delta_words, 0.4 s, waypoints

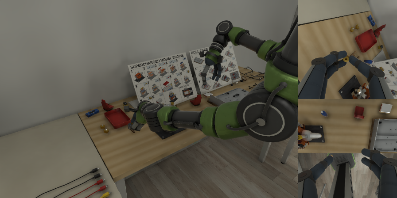R 294 410 895, 0 100 0, 79 0 61, 65, tips 0 -42 145, 12 40 146, -12 40 146. L -85 517 695, -47 77 43, 8 -45 89, 3, tips 0 11 145, 12 -10 146, -12 -9 146. Base. Camera 1421, -1 50 87, 100 3 0

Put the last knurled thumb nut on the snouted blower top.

R right 0 open 1t500500500i500500500m500500500 L right 72 up 68 away 62 tipnear 5 cw 11 tipright 15 close 3t500497499i500503499m500502499
